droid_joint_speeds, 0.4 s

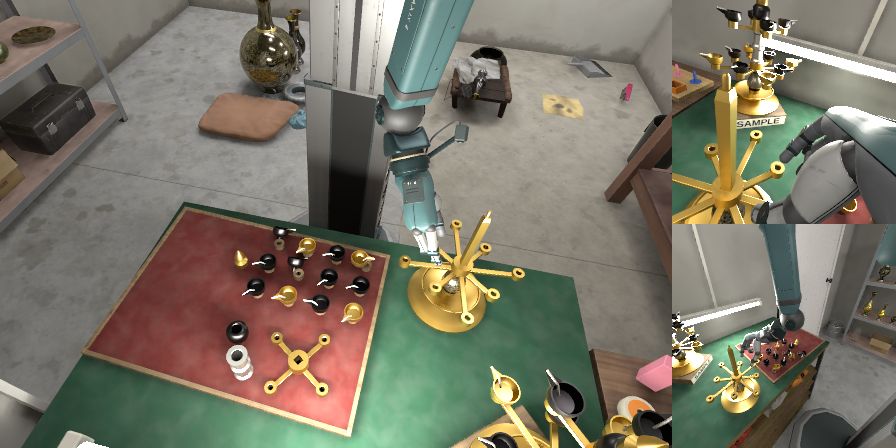R joints -37 83 110 -58 43, 404 307 172, -4 49 -87, 100 8 0, 33, tips 15 14 125, 15 80 125, 6 44 74. Torso joints 970. Base. Camera 844 251 700, -61 -19 -77, -33 94 3

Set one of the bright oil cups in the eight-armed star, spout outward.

[0.03, -0.06, 0.08, 0.05, 0.18, 0.84, 0.000, 0.031, 0.000, 0.000, -0.029, 0.000, 0.000, 0.000, 0.000, 0.000, 0.000, 0.000, 0.000]
